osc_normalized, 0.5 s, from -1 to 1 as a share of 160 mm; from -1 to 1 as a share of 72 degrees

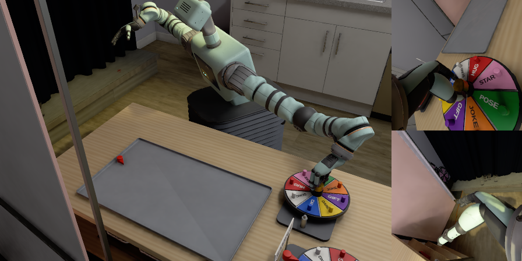R 470 -286 211, 61 68 -42, 58 -74 -34, 81, tips 13 -10 103, 18 89 104, 3 90 105. L 160 778 77, 0 -1 -100, -99 -11 0, 17, tips 13 -18 104, 12 -60 106, 6 -36 57. Base. Camera 824 1358 881, -33 -74 -59, -91 42 -2

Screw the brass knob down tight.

[-0.002, -0.001, 0.001, 0.000, 0.000, 0.000, -1.00, 0.000, 0.000, 0.000, 0.000, 0.000, 0.000, 0.000, 0.000, 0.000, -0.003, -0.001, -0.001, 0.004, 0.002, 0.443, 0.39, 0.004, 0.035, 0.001, -0.002, -0.030, 0.000, 0.000, 0.000, 0.000, 0.000, 0.000, 0.000]
